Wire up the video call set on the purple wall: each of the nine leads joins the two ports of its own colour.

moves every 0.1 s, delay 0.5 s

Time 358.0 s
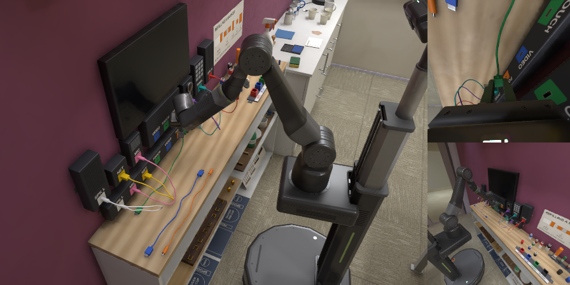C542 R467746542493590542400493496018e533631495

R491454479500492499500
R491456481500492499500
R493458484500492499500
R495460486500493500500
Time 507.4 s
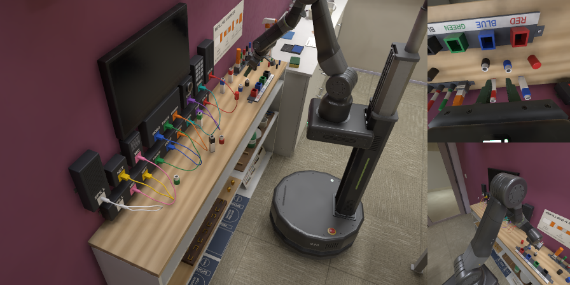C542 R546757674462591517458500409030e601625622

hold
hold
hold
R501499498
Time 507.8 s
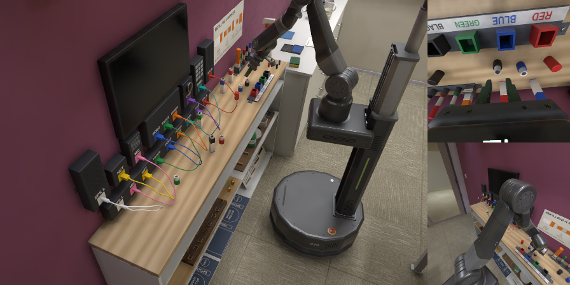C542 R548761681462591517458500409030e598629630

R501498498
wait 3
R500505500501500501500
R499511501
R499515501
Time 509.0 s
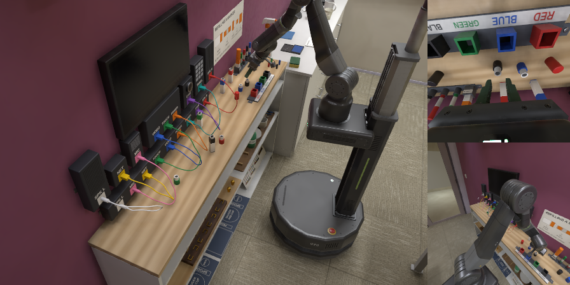C542 R548763681461590518458500409030e597630631

hold
hold
R501500499500500500497
hold
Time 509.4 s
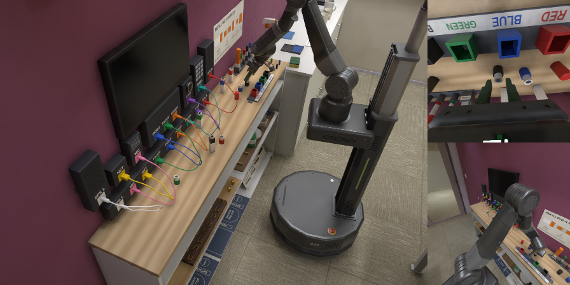C542 R547769682461590518458500409030e594634634

hold
hold
hold
hold
hold
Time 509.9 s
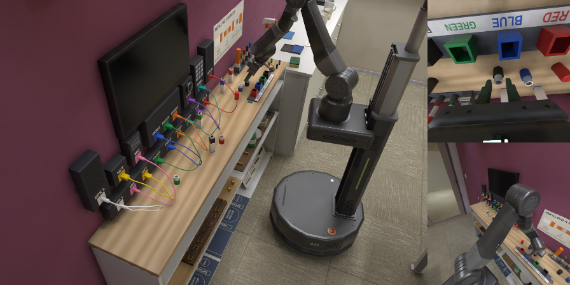C542 R547770682461590518458500409030e593634634

hold
R501499499500500500497
hold
R501499499500500500497
hold
R500499499500501500497
hold
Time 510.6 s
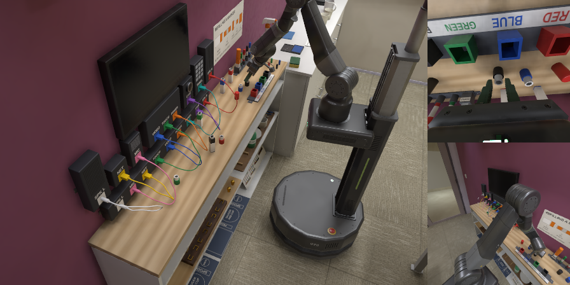C542 R547770682461590518458500409027e593634634

R501499499500500500497
hold
R501493500500500501497
R501484499
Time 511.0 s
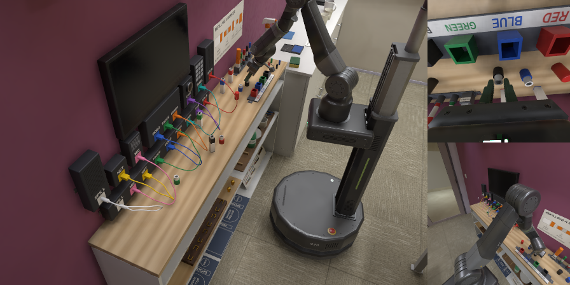C542 R548770682462591518458500409021e593634634

R501470499
R501457499
R503450494
R507449486
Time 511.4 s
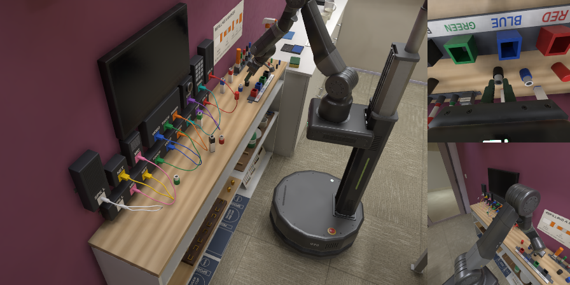C542 R547770682462591518457500410018e593634634

R513458475
R519473462
R521487453
R520496449
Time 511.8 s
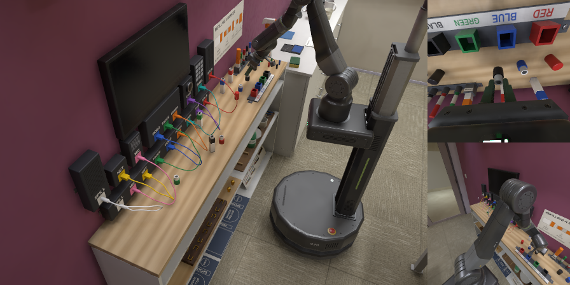C542 R548758682461590518457500410018e600628629

R514500447
R503500445
R492500446
R483501447
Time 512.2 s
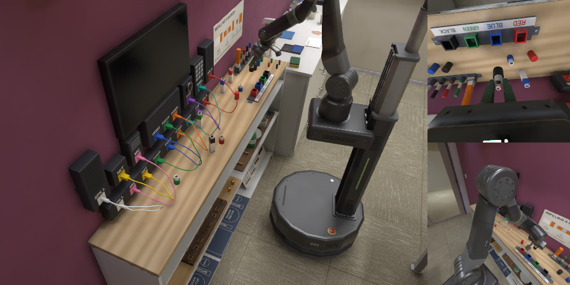C542 R553741672461590518457500410018e615618615

R478501449500500500500
R476500449
R475500449
R473500450
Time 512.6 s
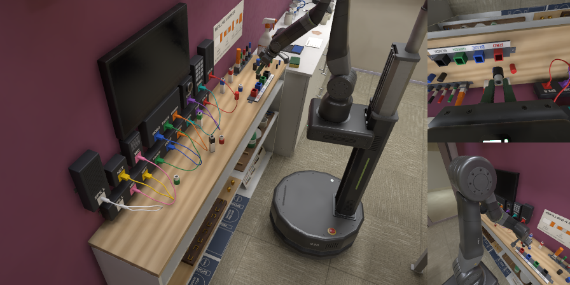C542 R558740652461590519457500410018e623613603

R469501454
R463500459
R459502465
R458505471
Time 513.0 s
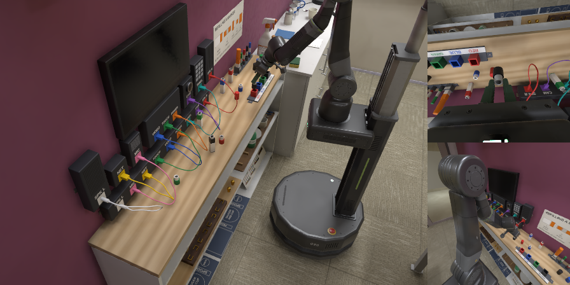C542 R550740627462590519457501410018e622613596

R464511479
R474517486
R485521493
R493524497
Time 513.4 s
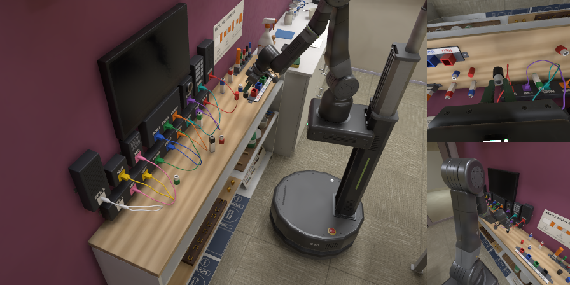C542 R536740607461590519457501410018e614615589

R498525499
R500526500
R501526501
R501526501
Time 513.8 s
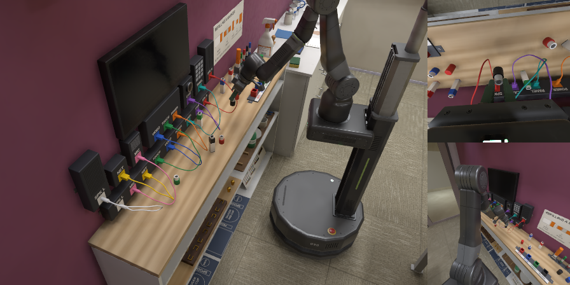C542 R521745598462590519457501410018e601621584

R501525500
R501522500
R501517500
R501511500
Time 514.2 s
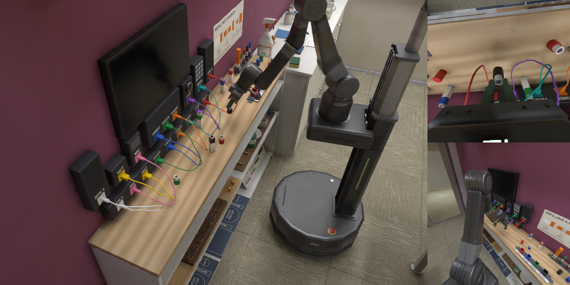C542 R519756596462590519457501410018e591627584

R501506500
hold
hold
hold
